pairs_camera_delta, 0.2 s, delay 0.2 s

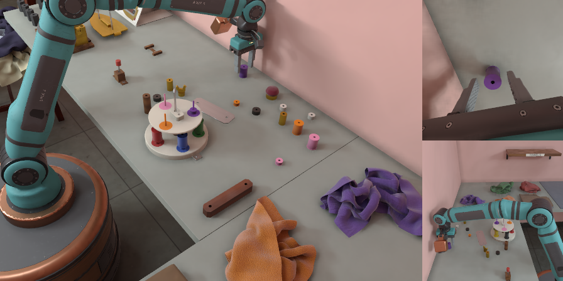R 119 -268 1416, -2 73 69, -79 41 -46, 52. Base. Camera 817, 3 -73 -69

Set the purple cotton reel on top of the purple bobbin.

position x=+0 y=+7 z=+6 grip=-40 | base forward=+0 left=+0 turn_left=+0.0
